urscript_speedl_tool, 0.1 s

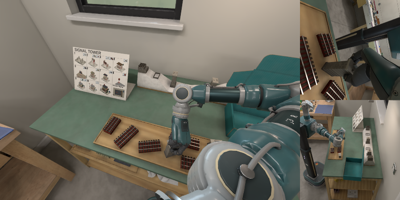R 93 494 211, -39 91 -12, 30 0 -96, 21, tips 15 26 124, 23 62 125, 6 62 125, -10 42 56, -22 41 51. Base. Head -42 46. Camera 608, 0 72 69, 100 0 0

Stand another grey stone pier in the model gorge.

speedl(in_tool([-0.026, -0.043, -0.130, 0.14, 0.00, 0.32]), a=5)
rq_move(238)
set_thumb([0.000, 0.000, 0.000])
set_index([0.000, 0.000, 0.000])
set_middle([0.000, 0.000, 0.000])
set_ring([0.000, 0.000, 0.000])
set_little([0.000, 0.000, 0.000])
set_base([0.000, 0.000, 0.00])
set_head([0.00, 0.00])
